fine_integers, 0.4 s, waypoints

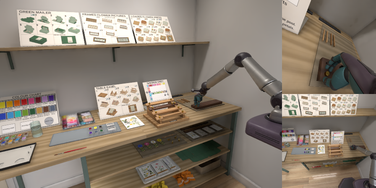R 724 -39 50, 1 0 -100, 94 -33 0, 23, tips 15 27 124, 24 66 126, 6 65 125, -10 40 66, -21 39 59. Base. Camera -350 997 580, 88 -38 -27, -40 -91 -4
72365,-3905,4965,25650,18122,86,2335,1493,2704,12424,2366,6558,12559,636,6520,12545,-984,4047,6582,-2105,3949,5938,0,0,0

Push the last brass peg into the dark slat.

72363,-3871,4917,25667,18126,61,1497,1493,2604,12424,2365,5534,12557,634,5611,12542,-989,4063,6517,-2168,3948,5974,18,-2,0
